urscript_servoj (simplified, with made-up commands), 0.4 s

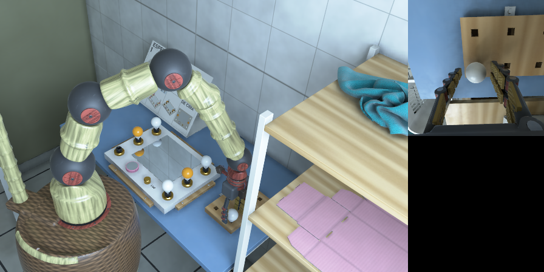R joints 55 20 38 96 0 26 58, 326 -420 69, 0 -1 -100, 92 -38 1, 64. Torso joints 294. Base. Camera -645 -665 1307, 70 27 -66, 40 -92 5
servoj([0.9576, 0.3414, 0.6646, 1.6732, -0.0020, 0.4497, 1.0099])
rq_move(131)
set_torso([0.294])
set_base([0.000, 0.000, 0.0000])

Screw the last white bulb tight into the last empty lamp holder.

servoj([0.9571, 0.3424, 0.6638, 1.6719, -0.0030, 0.4518, 1.0113])
rq_move(180)
